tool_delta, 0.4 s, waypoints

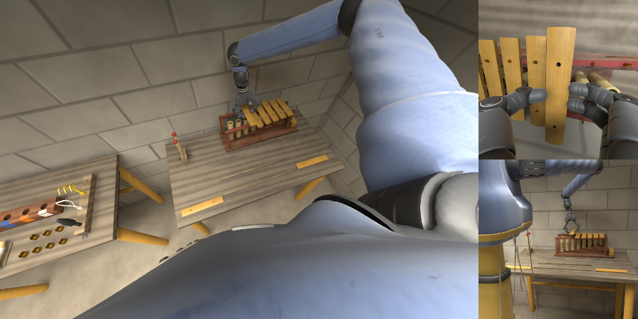R 48 700 756, 16 99 6, -93 17 -34, 32, tips 0 -29 159, 15 26 159, -15 26 160. Base. Head -16 58. Camera 930, 0 85 52, 100 0 0

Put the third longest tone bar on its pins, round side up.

R500501505500500500486t500512494i500492497m500492497 B500500500
